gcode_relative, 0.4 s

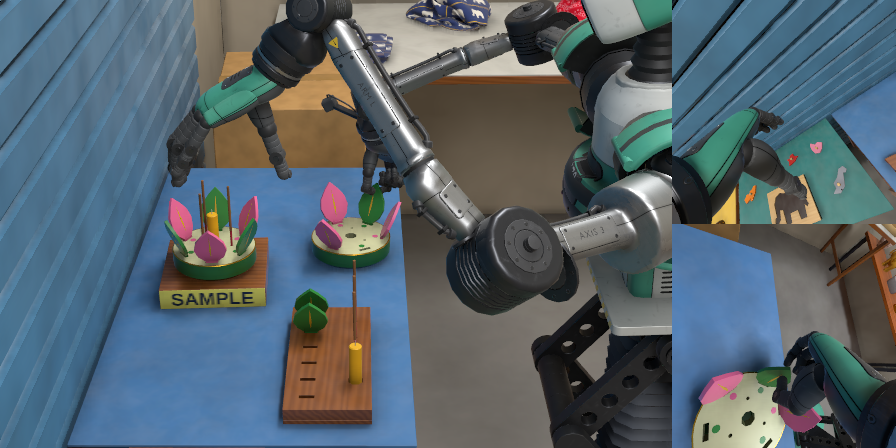R 385 -535 886, 16 26 -95, -60 -74 -30, 8, tips 17 31 107, 18 63 108, 6 44 72, -10 41 62, -22 40 57. L 556 246 1306, 1 0 -100, -100 0 -1, 96, tips 15 12 123, 21 -106 124, 4 -106 125, -13 -107 122, -28 -104 102. Base. Camera 396 1381 1831, 3 -88 -47, -100 -3 -1

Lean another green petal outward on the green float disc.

T1 G91 G1 X-5.9 Y1.2 Z35.2 A0.0 B-0.3 C4.5 S7.1
T1 M100 (middle) 0.0 -0.1 1.0
T1 M100 (ring) 0.1 0.1 2.8
T1 M100 (little) -0.5 0.1 1.0
